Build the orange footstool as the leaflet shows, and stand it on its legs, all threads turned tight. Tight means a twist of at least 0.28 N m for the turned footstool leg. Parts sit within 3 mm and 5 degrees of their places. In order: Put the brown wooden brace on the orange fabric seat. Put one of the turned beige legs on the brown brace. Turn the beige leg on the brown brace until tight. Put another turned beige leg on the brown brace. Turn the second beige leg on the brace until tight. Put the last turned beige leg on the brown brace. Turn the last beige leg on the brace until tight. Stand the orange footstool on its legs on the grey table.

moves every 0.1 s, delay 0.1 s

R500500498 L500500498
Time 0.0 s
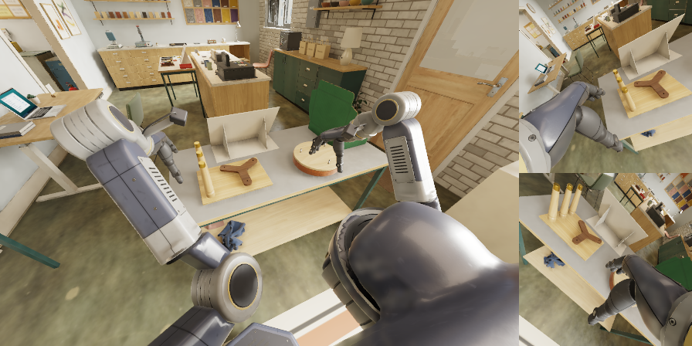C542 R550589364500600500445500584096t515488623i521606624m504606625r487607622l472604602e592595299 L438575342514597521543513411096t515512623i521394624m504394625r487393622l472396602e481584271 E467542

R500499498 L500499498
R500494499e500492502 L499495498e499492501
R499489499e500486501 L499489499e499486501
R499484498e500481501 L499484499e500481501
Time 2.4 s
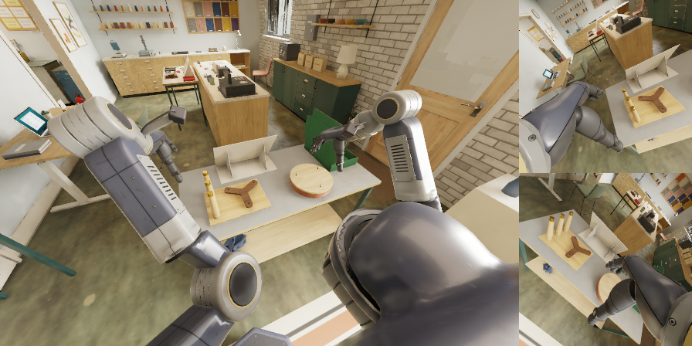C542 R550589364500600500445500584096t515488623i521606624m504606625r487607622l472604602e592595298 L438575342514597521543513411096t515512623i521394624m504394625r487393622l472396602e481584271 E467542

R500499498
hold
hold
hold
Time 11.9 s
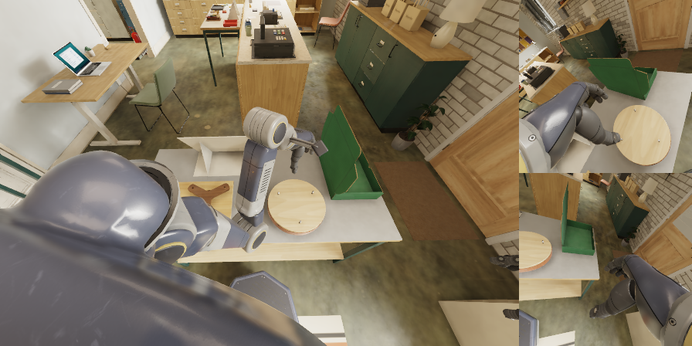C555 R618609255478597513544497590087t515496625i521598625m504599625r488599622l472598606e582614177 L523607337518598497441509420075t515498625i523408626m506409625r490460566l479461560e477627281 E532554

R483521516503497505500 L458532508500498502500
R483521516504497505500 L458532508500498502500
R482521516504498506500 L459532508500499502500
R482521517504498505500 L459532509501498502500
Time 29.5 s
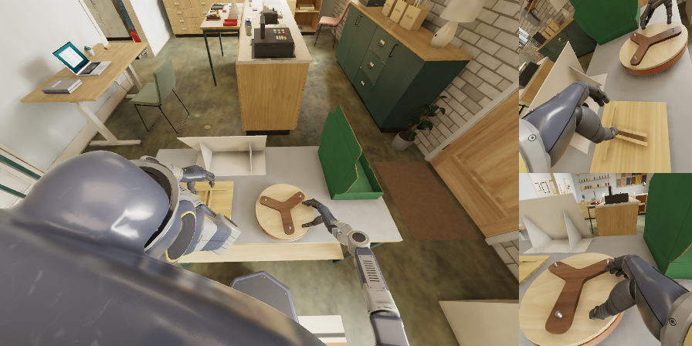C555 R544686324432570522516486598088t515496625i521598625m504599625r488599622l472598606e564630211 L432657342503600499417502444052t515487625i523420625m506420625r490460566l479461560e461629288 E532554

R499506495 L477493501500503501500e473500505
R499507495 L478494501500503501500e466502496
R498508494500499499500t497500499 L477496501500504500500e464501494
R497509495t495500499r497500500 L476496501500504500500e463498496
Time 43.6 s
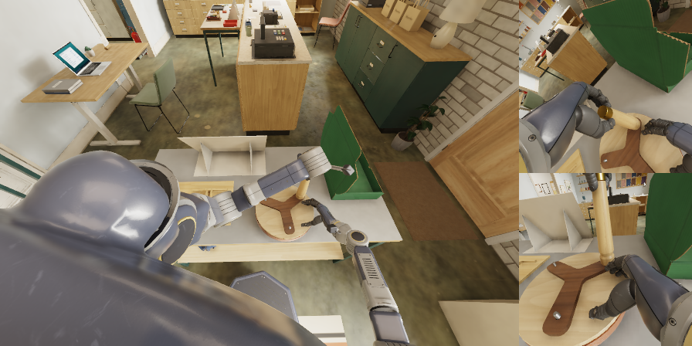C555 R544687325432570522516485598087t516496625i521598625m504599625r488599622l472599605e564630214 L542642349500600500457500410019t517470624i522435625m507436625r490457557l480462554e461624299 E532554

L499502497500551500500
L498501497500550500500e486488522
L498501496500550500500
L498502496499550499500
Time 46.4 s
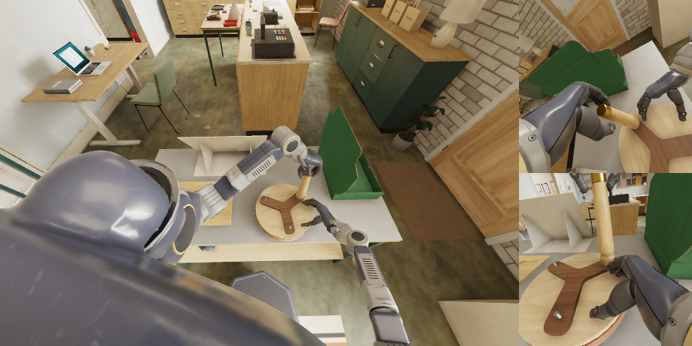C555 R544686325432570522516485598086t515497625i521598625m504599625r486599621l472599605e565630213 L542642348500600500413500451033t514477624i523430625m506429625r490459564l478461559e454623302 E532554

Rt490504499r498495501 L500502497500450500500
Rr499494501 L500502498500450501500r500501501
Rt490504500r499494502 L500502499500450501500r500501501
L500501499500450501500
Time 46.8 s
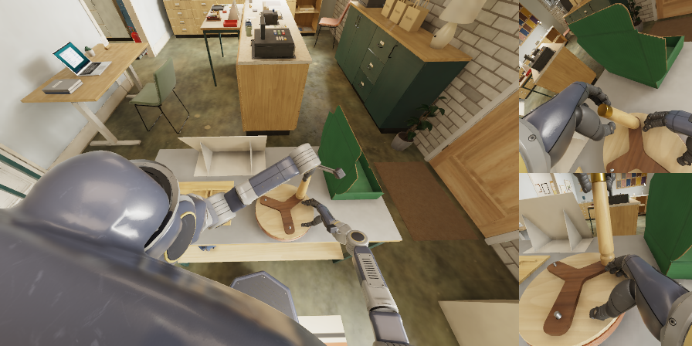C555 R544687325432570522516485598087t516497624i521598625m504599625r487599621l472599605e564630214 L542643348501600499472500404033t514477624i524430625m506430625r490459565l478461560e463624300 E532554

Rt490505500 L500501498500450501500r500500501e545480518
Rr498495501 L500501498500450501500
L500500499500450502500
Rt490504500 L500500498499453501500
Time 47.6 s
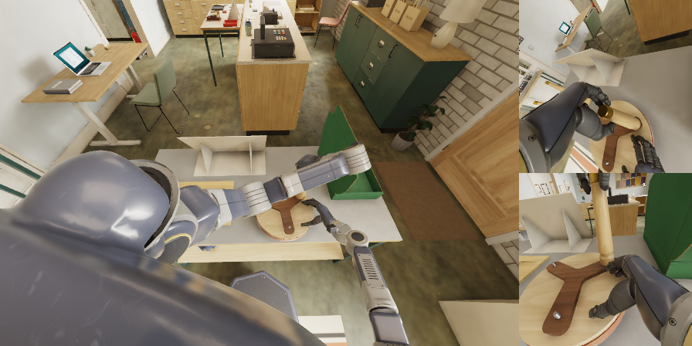C555 R544686325432570522516485597086t516497625i521598625m504599625r488598622l472599605e564630213 L542642348500600500568500427033t514477624i524430625m506430625r490459566l478461560e486613303 E532554

Rr497496500
Rt490502499
Lt501496500i500504500m500505500
Rt490502499 L498501499500501500500
Rt490501499 Lt500496500i500504500m500505500
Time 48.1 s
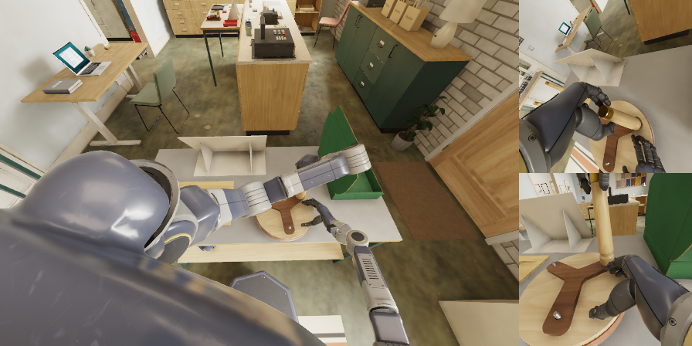C555 R544686325432570522516485598087t516497625i521598625m504599625r488599621l472599605e564630213 L542642348500600500568500426028t515475624i524432625m506432625r490459566l478461560e486613303 E532554

L499501499500502500500t500497500i500504500m500505500
Rr497497501 L499501499500504500500t500497500i500504500
L499501499500508500500t500501500i499500500m500500499
L499501500500519500500t501487496i498506498m500505497r500500499l501500499
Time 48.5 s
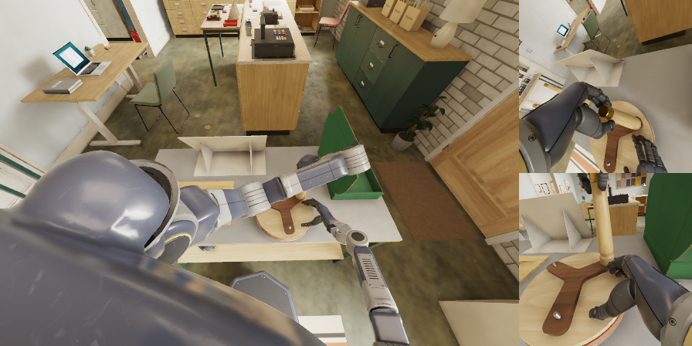C555 R544686325432570522516485597087t516497624i521598625m504599625r488598621l472599605e564630213 L542642348500600500564500423022t515473624i524434626m506437625r490459566l478461560e485614303 E532554

L499501500500535500500t503474491i498513496m499511495r500500497l501500497e477507506
L499501500500546500500t504466486i498518494m499515493
L499501499500549500500t503471488i498517494m499513494r500500497l501500497
L500501499501549499500t501478492i498514496m500510496r500500497l501500497
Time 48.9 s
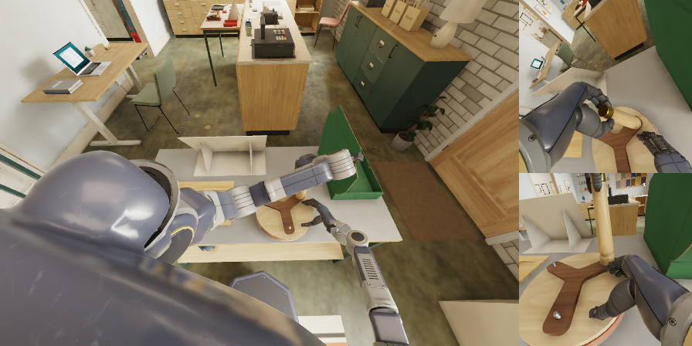C555 R544686325432570522516485597087t516497624i521598625m504599625r487598622l472599605e564630213 L542643348500600499513499401018t516469623i524434625m505439624r490460563l479461557e470621302 E532554

L500501498500550499500t501480493e470505501
Rr498498501 L500501498500550500500t501482494i498513496m501509497r500500497l500500498
L501501497500550500500t501481493i498515495l500500498
L500501496500550500500t501480493m500510496r499499497
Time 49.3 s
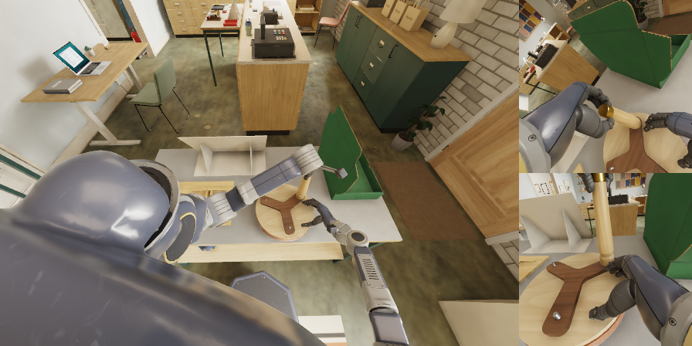C555 R545686325432570523517485597088t516496624i521598625m504599625r487598622l472599605e564630213 L542642349500600500442500419018t516469623i524433626m506439624r491460560l479461554e456624299 E532554

Rt491503500 L500502495499550500500t501479493i498516495m500511495l500499498
Rr497500500 L500502495499550500500t501480493i498515495
L499502494499550500500t502481494m500510496r500499498l500499499
Rt491504500r497501500 L499502494498550501500
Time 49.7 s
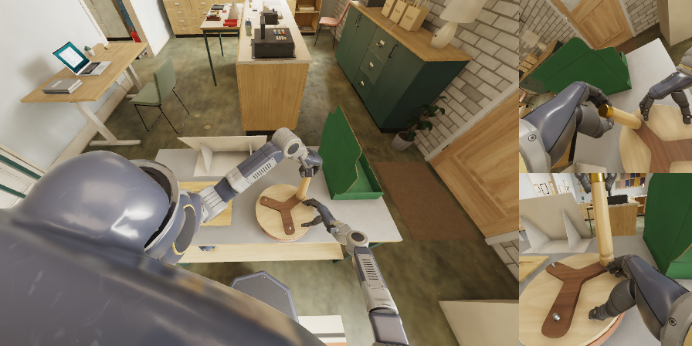C555 R544686325432570523517485597088t516495624i521598625m504599625r488597622l472599605e564630212 L542642349500600502402501481018t514469623i524434625m506438625r490459557l479460552e452619307 E532554

L498502494498550501500
Rr497501500 L498501494498550501500t503482494i498513496r500498499l500499499
Rr497502500 L497501493499550501500t504482494
L496501493499551501500l500499500
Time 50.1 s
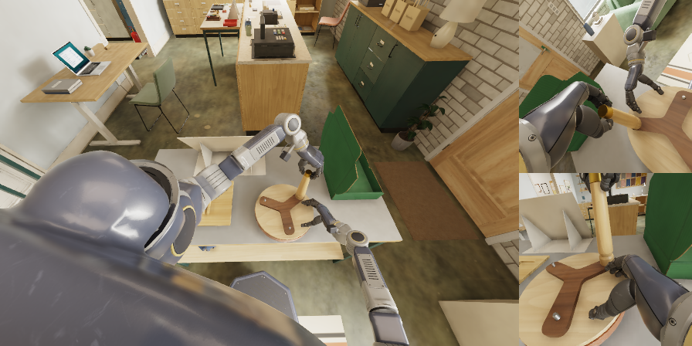C555 R544687325432570522516485598088t516496625i521598625m504599625r488598622l472599605e564630212 L542643349501600501416500554018t513469624i524434625m505438625r490457556l478459551e460607321 E532554

Rt491502499r496502501 L495501493498551502500t505482494
L495500493498539502500i498512497
L495499493499519501500
Rt490501500 L494499493t506481494i498510497m501508497
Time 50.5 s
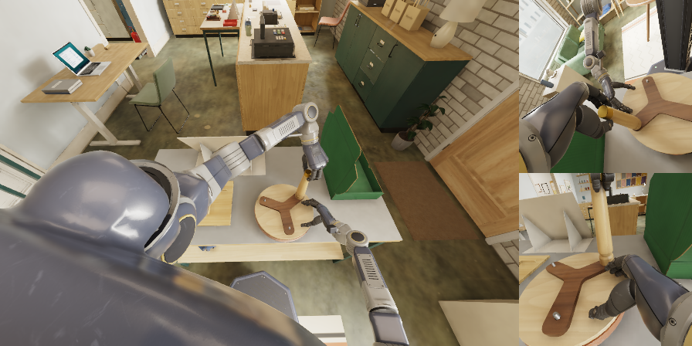C555 R543687325432570522516485597087t517497624i521598625m504599625r488599622l472599605e563630213 L542643348501600500463500593018t512471624i524436625m505439624r490457556l478458551e472596326 E532554

Rr495501500
Rr495501499 Lt506482495i498509497m500506497
Rt490501499 Lt505486496i499507498m500505498
L494500494499499502500t502495499i500503499m500502499e514485503
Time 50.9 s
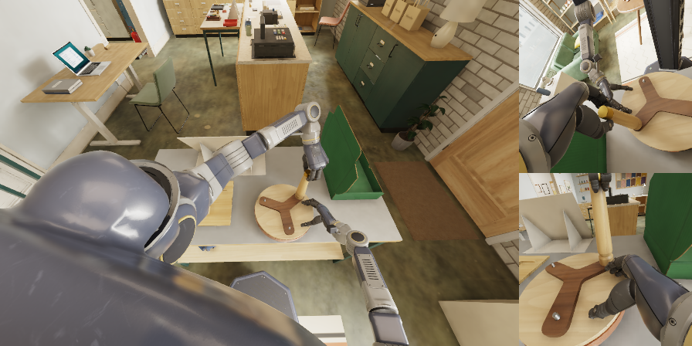C555 R544687325432570522516485598087t517496625i521598625m504599625r488600622l472599605e563630212 L542643348502600500464500593018t513471624i523436625m506439624r490457556l478458551e472596326 E532554

L493500495499495502500t500501500i500499500m500499500
Rt490500499 L493501496500478502500t501501500i500498500m500498500
Rr496499500 L495501496500460501500t502502500i500496500m500498500
Rt490499498 L496501498499451501500t501503500i500495500m500497500
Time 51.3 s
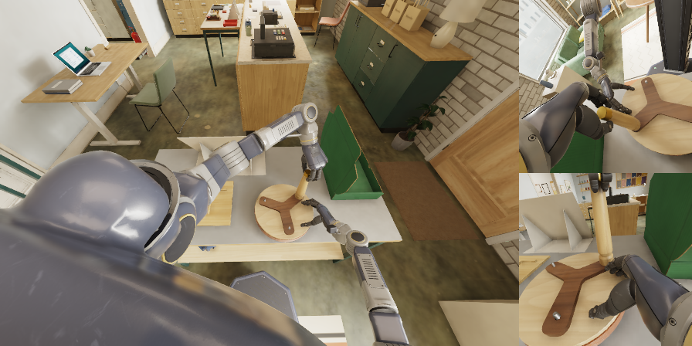C555 R544687325432570522516485598087t517497625i521598625m504599625r487601621l472599605e564630213 L541643348501600501443500582024t512474624i524434625m506436625r490457556l478458551e463602324 E532554

Rr497498501 L497501499499449501500t502504500m501494500r500500503l500501501
L499502499499449501500t502502500m501495499r500502506l501502505e482522481
Rt490499499 L500502499500450501500m501496499r500501504l500501504
Rt490499499r498497501 L499501499500450500500m500499500r500502505l500501503
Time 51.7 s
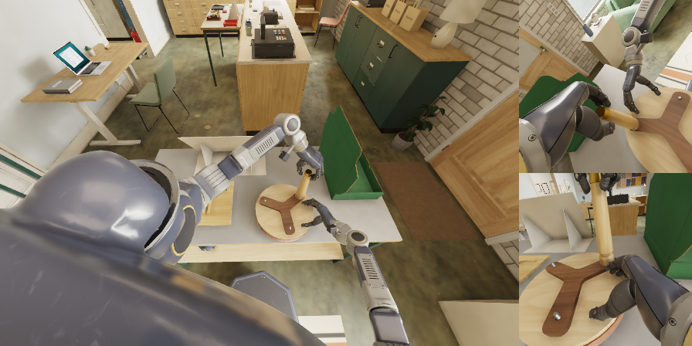C555 R544686325432570522516485597087t516496624i521598625m504599625r486601621l472599605e564630213 L541643348500600500402500519032t514477624i524430625m506429625r490458560l478460554e452616312 E532554

Rt490498499 L499501498500450500500r500501504l500500502
Rt490499499 L500501498500450500500m500501500r500502503
Rr498497501 L501502497500450501500m500501500r500500502l501500502
L500502498500450501500r500500502
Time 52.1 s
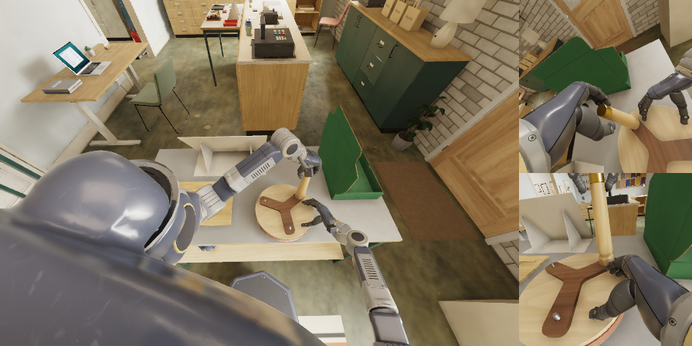C555 R545686325432570523517485597088t516496624i521598625m504599625r487600622l472599605e564630213 L541642348501600500417500445033t514477624i524430625m506429625r490460564l478460557e453624301 E532554

L500501498500450501500l500500502
Rr499496500 L500502498500450501500
L500502499500450501500e539484517
L500501499500449501500
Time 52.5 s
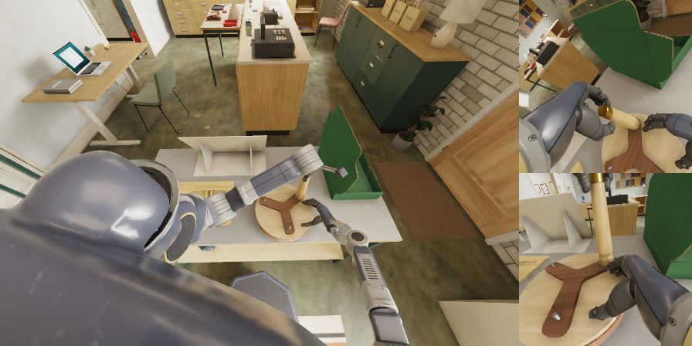C555 R544687325432570523517485597088t516496624i521598625m504599625r487600621l472599605e564630213 L541643348501600499479500402032t514477624i524430625m506429625r490460566l478460559e465622301 E532554

L499500499500449502500l501501501
Rr498496501 L499500497500450502500
L499500497500452501500
Rt489500499 L500500497500469501500
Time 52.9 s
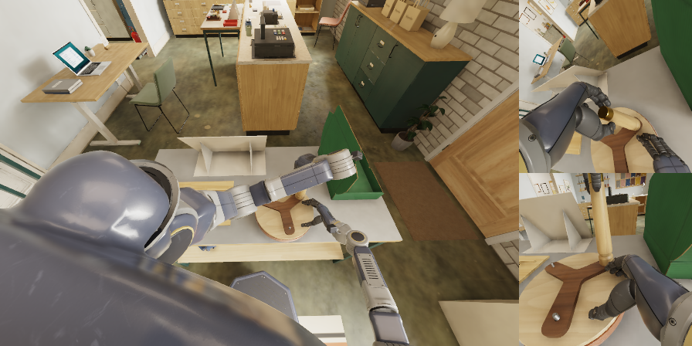C555 R544687325432570522517485597088t516496624i521598625m504599625r487600621l472599605e564630213 L541643348501600500553500415032t514477624i524430625m506429625r490460566l479461560e483615303 E532554

hold
L498501498500499500500
Rr498495502
Lt501498500i500503500m500503500
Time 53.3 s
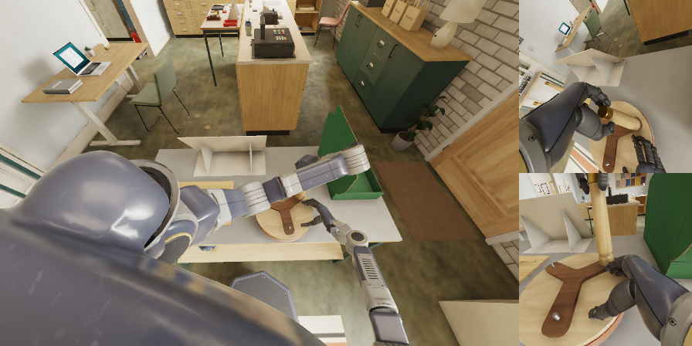C555 R544687325432570522517485597088t516496625i521598625m504599625r487600621l472599605e564630213 L541643348501600501568500426032t514477624i524430625m506429625r490460566l479461560e486614303 E532554

Lt501496500i500504500m500504500
L499501500i500504500m500504500
L499501500500502500500t500497500i500505500m500504500
L499501499500503500500t500497500i500505500m500504500
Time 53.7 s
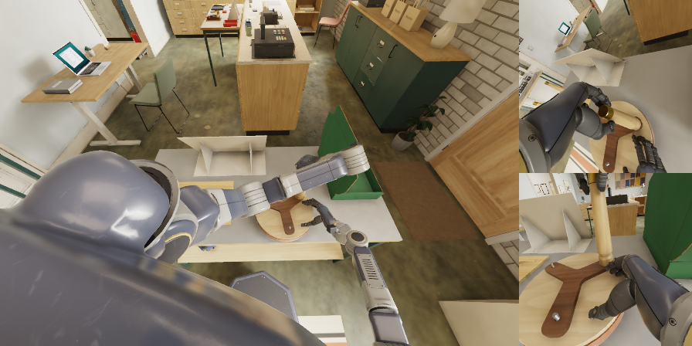C555 R544687325432570523517485597088t516496625i521598625m504599625r487600622l472599605e564630213 L541643348500600500567500426025t515474624i524433625m506433625r490460566l479461560e485614303 E532554

L499501499500505500500i500502499m500501499
Rr498495500 L499501499500510500500t501484495i499508497m500506497r500500498l500499498
L499501499500525500500t503473490i498514495m499511495r500500497l500500497e485502508
L499501500500541500500t503470488i497516495m499512495
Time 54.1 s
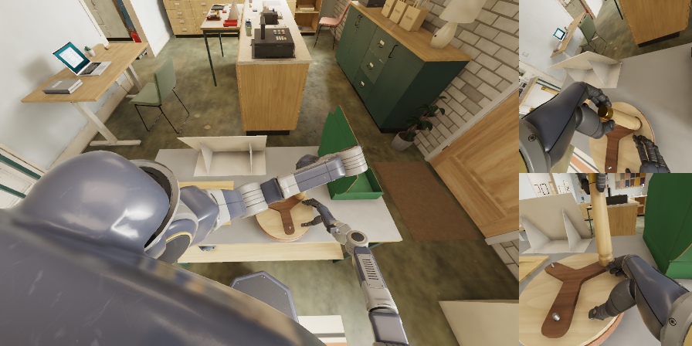C555 R544687325432570523517485597088t516496625i521598625m504599625r487599622l472599605e564630213 L541643348501600500556500417020t516471624i524434625m506437624r490460565l479461559e480616304 E532554

Rt488499499 L498501500500548500500t502477492i498515496m499510497r500500497l501500497
L498501499500549500500t502475491i498515495m500511496r500500497
Rr499494501 L499501499500550500500t502476491i498515495m500510496r500500497l501499498
L500501498500550500500t502475491r500500497l500500498e471503502
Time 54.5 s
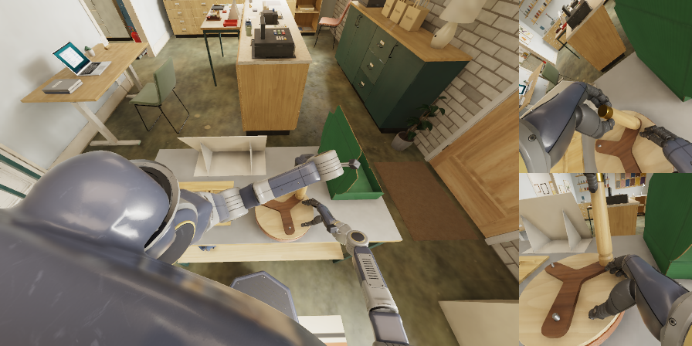C555 R545687325432570523517485597088t516496625i521598625m504599625r487599621l472599605e564630213 L541643348500600499487499401019t516470624i524435625m506438624r490460561l479461555e463623300 E532554

L500501497500549500500i498516495l500500498
Rt488499498 L499501497500549500500r500499497l500500498
L499501497500550500500t502477491i498515495l500499498
Rt489500498r498496501 L499501497500550500500t501478492
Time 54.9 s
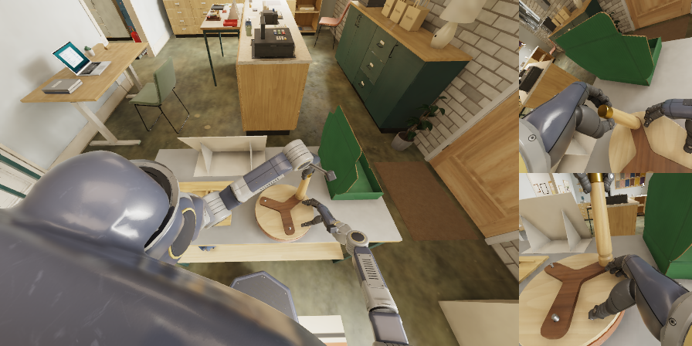C555 R545687325432570523517485597089t516495625i521598625m504599625r488598621l472599605e564630213 L541643348500600500422500437019t515469624i525434625m506437624r491459558l479460553e453623301 E532554

L499501496499550500500t502479493m500510496r499499498l500499499
L499501496498550500500t502480493i497514495l500499499
L498501496498550500500i497514496r499499499
L498501495499550500500m500509496r500498499
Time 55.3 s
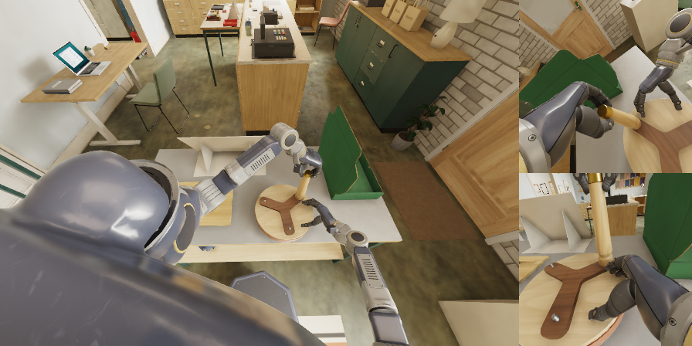C555 R544687325432570523517485597089t516494624i521598625m504599625r488598621l472599605e564630212 L541643348500600501400500508019t514470624i524434625m506437624r490458556l478459551e452615313 E532554

L497501495499550501500
Rr498497501 L497501495499550501500
L496501494499550501500
Rt489501499 L496500494499548501500
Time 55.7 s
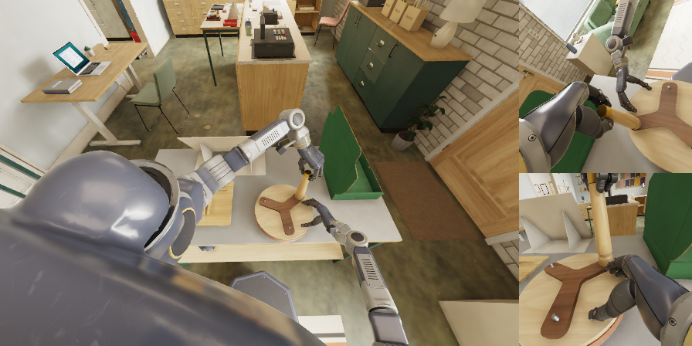C555 R544687325432570523517485597089t517495624i521598625m504599625r488599622l472599605e563630213 L541643348501600501440500580019t513470624i523435625m505437624r490457556l478459551e464601324 E532554

L496499493499532501500
hold
Rt488501499
Lt506479493i499512496
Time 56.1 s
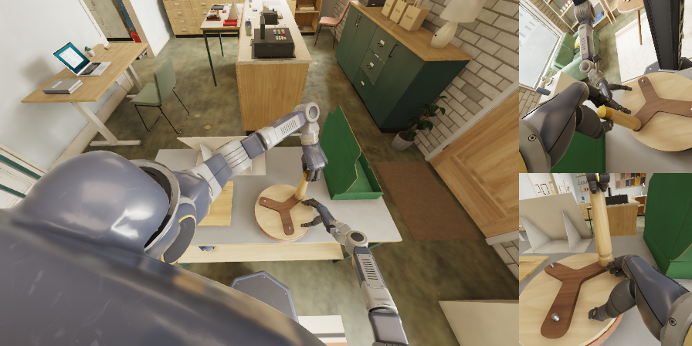C555 R544687325432570523517485597089t517495624i521598625m504599625r488599622l472599605e563630212 L541643348502600500464501593019t512471624i523436625m505437624r490457556l478459551e471596326 E532554

Rr497496501 Lt505483495i499509497m500507497
L495499494500499502500t502493499i499504499m500503499
L494499494500495502500t500501500i499499500m500499500e510490503
Rt488502500 L495500495499479501500t500502500i500498500m500498500e493502501
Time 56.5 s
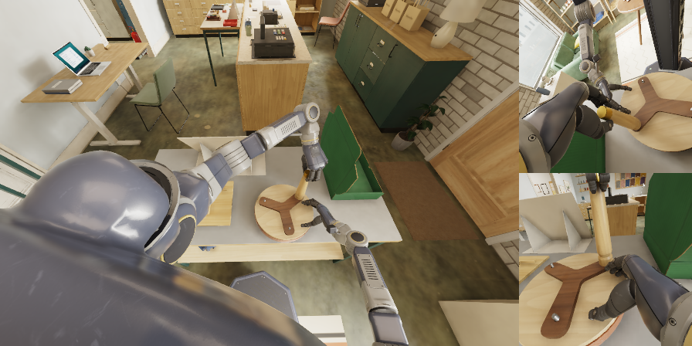C555 R544687325432570523517485597089t517495624i521598625m504599625r488599622l472599605e563630212 L541643348501600500462500593020t511472624i523436625m505437624r490457556l478459551e469596326 E532554

L496501497499460501500t501502500i500496500m500497500
L497501498499451501500t501503500i500495500m500496500
L498501499500449501500
L499501499500449500500
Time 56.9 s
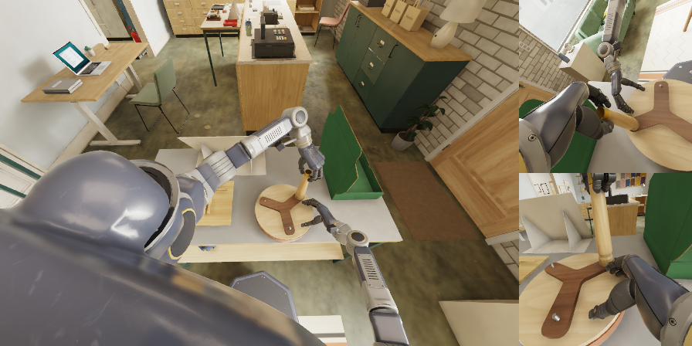C555 R545686325432570522517485597088t516496625i521598625m504599625r487599622l472599605e564630213 L541643348500600500416500555029t512475624i523431625m505431625r490457556l478459551e455609319 E532554

Rr498496501 L500501498500450500500
L500501498500450500500m500501499
L499501498500450500500
Rt489501498r498496500 L500502498500450500500m500501499
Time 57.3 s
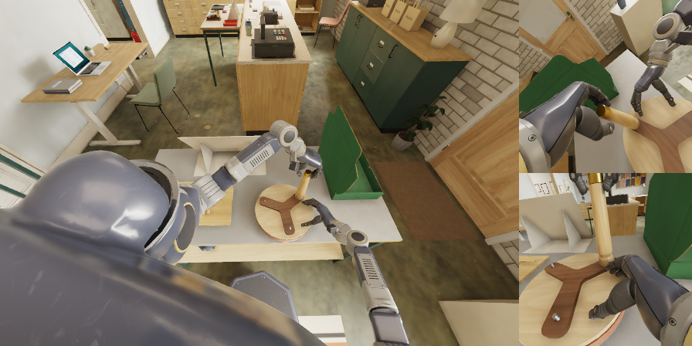C555 R544686325432570522517485597088t516496625i521598625m504599625r487599622l472599605e564630213 L541643348500600500402500480031t512477624i523430625m505431624r490457556l478459551e450621305 E532554

Rt489500498 L500502497500451500500m500501500e516505493
L500502497500451501500
L500502498500450501500
Rt490500499 L500501498500449501500
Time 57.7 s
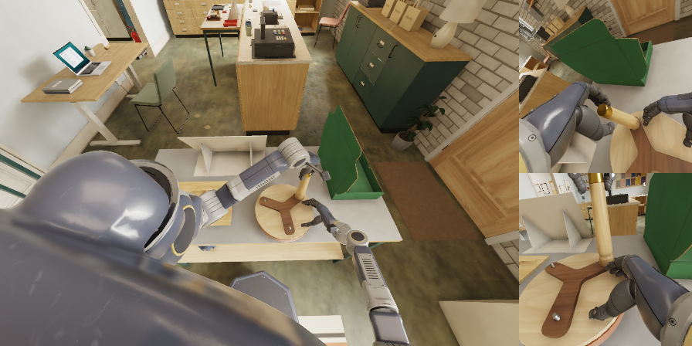C555 R544686325432570522516485597088t516495624i521598625m504599625r487599621l472599605e564630213 L541643348501600500443500418031t512477624i523430625m505432624r490457556l478459551e457624300 E532554

L500501498500450501500
Rr498496501 L500501499500450501500t501500500r500501501l500500501e545480518
L500501498500449501500t502500500m500499501r500502504l500501503
L500500498500449501500t502500500i501500500m501498501r500501503
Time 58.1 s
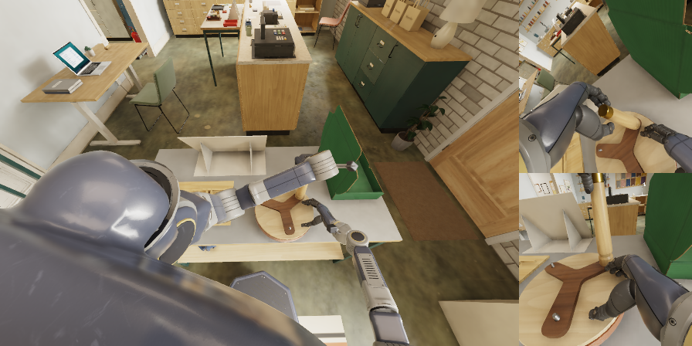C555 R544687325432570522516485597088t516495624i521598625m504599625r487599621l472599605e564630213 L541643348502600500518500402031t512477624i523430625m505432624r490457556l478459551e473619304 E532554

L500500498499452501500t502500500r500502506l501502505
L500500497499470501500r500501504l500500504
Rr498495501 L499501497500490501500r500500504l500500503
L498501499r500500502l500500502
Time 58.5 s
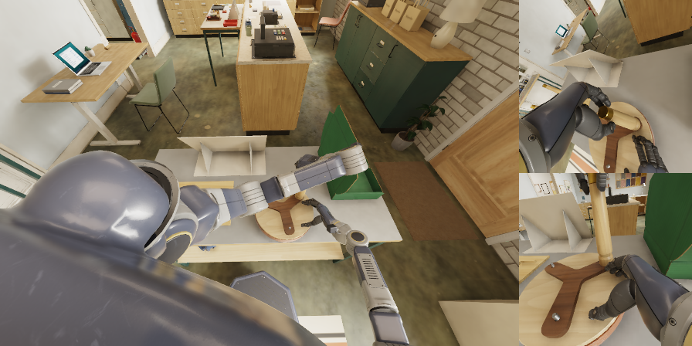C555 R544687325432570522516485597088t516495624i521598625m504599625r488599621l472599605e564630213 L541643348501600500567500426031t515477624i524430625m506430625r490459562l478460557e485614304 E532554

Lr500500502
Lr500500502l500500501
Rt489500499r498495502 Lr500500502l501500501
hold
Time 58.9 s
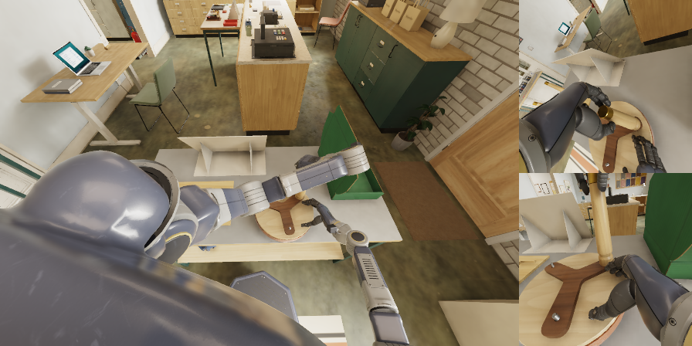C555 R544687325432570522516485597088t516495624i521598625m504599625r488599622l472599605e564630213 L541643348500600500568500426031t515477624i524430625m506430625r490459565l478460559e485613304 E532554

Rt489499499 L497500498
Ll500500501
L497501499
Rr498496500
hold
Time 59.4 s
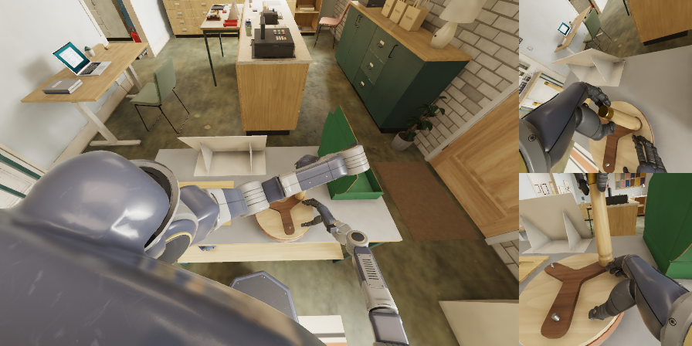C555 R544686325432570523517484597088t516495625i521598625m504599625r488599622l472599605e564630213 L541643348501600500567500426031t515477624i524430625m506430625r490459566l479461560e485614304 E532554

Lt500496500i500505500m500505500
L498500498500500500500
L498500498500501500500t500496500i500505500m500505500
L498501499500502500500t500497500m500504500
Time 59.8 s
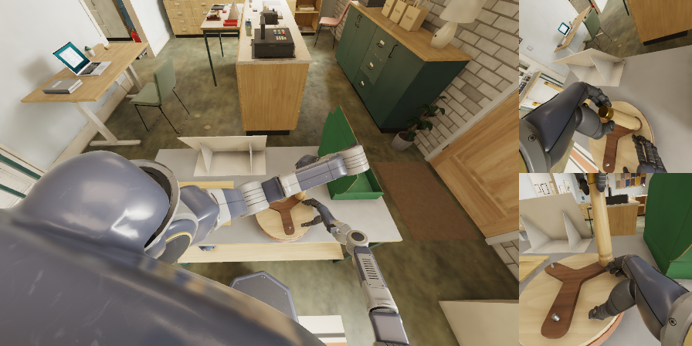C555 R544686325432570522517485597088t516495625i521598625m504599625r488599622l472599605e564630213 L541643348501600500567500426024t515473624i524434626m506435625r490459566l479461560e485614304 E532554

L498501499500504501500t500501500i500501500m500501500
L498501499500507501500t501488497i499507498m500505498r500500499l500500499
Rt489499498 L499501500500517500500t503475491i498513496m499510495r500500497l500500497
L500501500500533499500t504466486i497518494m499514493l501500497e478505507
